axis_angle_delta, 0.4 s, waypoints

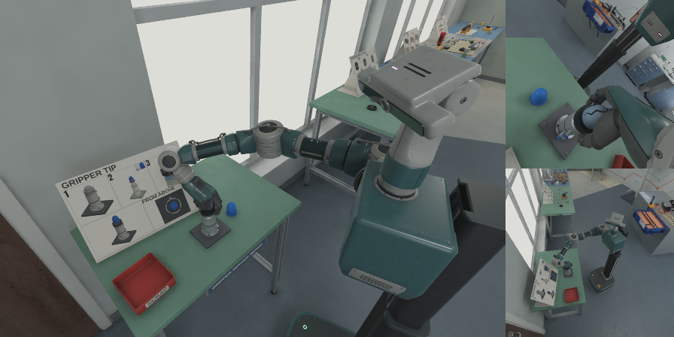R 565 -50 136, 0 0 -100, -100 -5 0, 58, tips 13 9 124, 23 83 125, 5 82 125, -10 43 56, -22 42 51. Base. Camera 147 474 844, 33 -71 -63, -90 -43 1

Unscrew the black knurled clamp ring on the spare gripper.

position: -0.2 0.2 0.0; rotation: 0.00 -0.01 -1.00 52.0; gripper: 6.9; thumb: 0.1 -0.5 0.0; index: 0.0 0.6 0.0; middle: 0.1 0.7 0.0; ring: 0.0 -0.3 0.8; little: 0.1 -0.3 0.7
base: 0.0 0.0 0.0
